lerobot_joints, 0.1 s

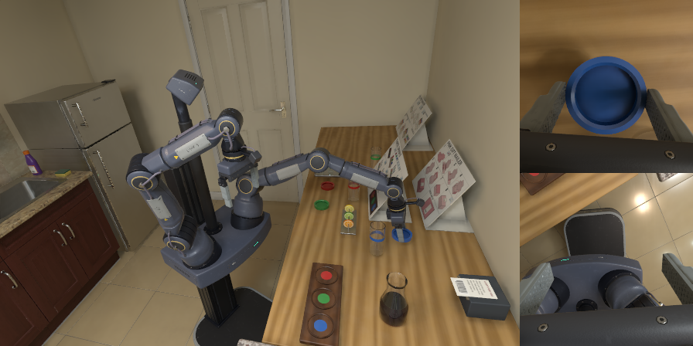R joints -29 13 13 66 -19 114 36, 359 -114 505, 0 0 -100, 0 -100 0, 110. L joints 19 62 -6 41 -14 58 -3, 672 450 76, 21 6 -98, 25 -97 0, 79. Torso joints 569. Base. Camera 952 -629 991, -62 62 -48, 75 64 -13
{"right_j1.pos": -28.6, "right_j2.pos": 12.5, "right_j3.pos": 12.9, "right_j4.pos": 66.3, "right_j5.pos": -19.4, "right_j6.pos": 113.9, "right_j7.pos": 35.6, "right_grip.pos": 100, "left_j1.pos": 18.9, "left_j2.pos": 61.7, "left_j3.pos": -5.7, "left_j4.pos": 40.6, "left_j5.pos": -14.0, "left_j6.pos": 58.3, "left_j7.pos": -2.9, "left_grip.pos": 72, "t1.pos": 569.0, "forward.pos": 0.0, "left.pos": 0.0, "turn_left.pos": 0.0}

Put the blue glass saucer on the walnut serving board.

{"right_j1.pos": -28.6, "right_j2.pos": 12.5, "right_j3.pos": 12.9, "right_j4.pos": 66.3, "right_j5.pos": -19.4, "right_j6.pos": 113.9, "right_j7.pos": 35.6, "right_grip.pos": 100, "left_j1.pos": 15.4, "left_j2.pos": 55.7, "left_j3.pos": -6.2, "left_j4.pos": 43.3, "left_j5.pos": -14.2, "left_j6.pos": 62.7, "left_j7.pos": -1.2, "left_grip.pos": 67, "t1.pos": 569.1, "forward.pos": 0.0, "left.pos": 0.0, "turn_left.pos": 0.0}
